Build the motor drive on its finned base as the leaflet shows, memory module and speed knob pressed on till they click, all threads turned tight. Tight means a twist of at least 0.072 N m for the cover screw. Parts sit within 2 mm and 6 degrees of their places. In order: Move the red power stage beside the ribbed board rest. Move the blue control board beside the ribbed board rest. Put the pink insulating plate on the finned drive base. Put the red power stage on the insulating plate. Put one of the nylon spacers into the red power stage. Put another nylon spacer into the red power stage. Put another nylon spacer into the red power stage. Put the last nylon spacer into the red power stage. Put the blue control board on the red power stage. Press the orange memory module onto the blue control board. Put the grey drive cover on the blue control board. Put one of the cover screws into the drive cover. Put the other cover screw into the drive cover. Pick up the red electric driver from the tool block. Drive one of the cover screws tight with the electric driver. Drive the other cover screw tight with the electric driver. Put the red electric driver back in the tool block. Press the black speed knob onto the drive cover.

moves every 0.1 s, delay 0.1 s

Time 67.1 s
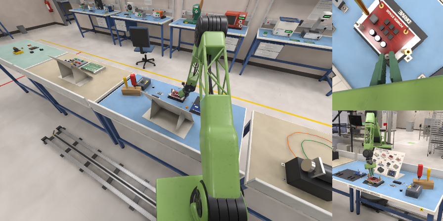C548 R535711479476589539585500552010e549549407

hold
R500500500500500500512
hold
R500500500
hold
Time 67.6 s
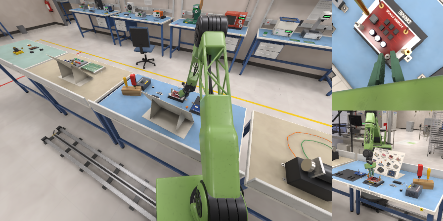C548 R535711479476589539585500552021e549549407

hold
hold
R500487500
R499474500
R494470501
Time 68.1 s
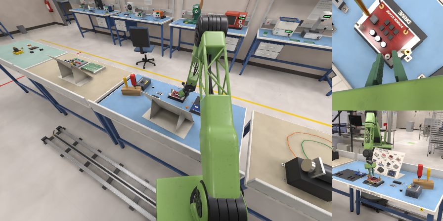C548 R535709479476589538585500552023e549547406

R488475504500499500500
R477480508500498499500
R468484510499497499500
R458492513499496500500
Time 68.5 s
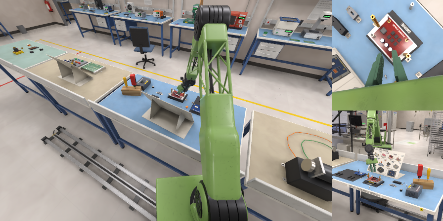C548 R529697481476589538584500554023e545539401

R454497516500496500500
R451499516500496499500
R451499515499496499500
R451500516499496500500
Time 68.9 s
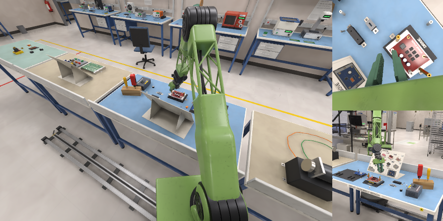C548 R510695487475590536581499559023e532541402

R452500516500496500500
R451500516500496500500
R451500516500496500500
R451500516500496500500
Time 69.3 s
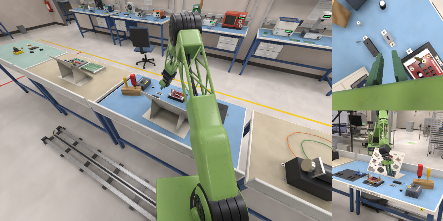C548 R488695494473590533577500564023e518547403

R451499516500496500500
R451501516500496500500
R453504516500496500500
R459509513500496500500
